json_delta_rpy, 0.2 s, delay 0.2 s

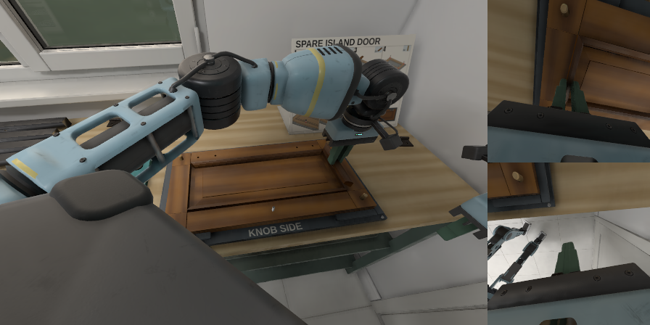R 522 -203 90, 0 1 -100, 78 -63 -1, 0. L 617 28 69, 0 0 -100, -68 74 0, 11. Base. Head 34 49. Camera 195 44 440, 54 37 -75, 57 -82 0

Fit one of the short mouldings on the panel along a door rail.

{"left": {"position": {"x": -0.2, "y": -0.4, "z": -4.8}, "rotation": {"roll": 0.3, "pitch": -0.4, "yaw": 0.0}, "grip": 0.00}}
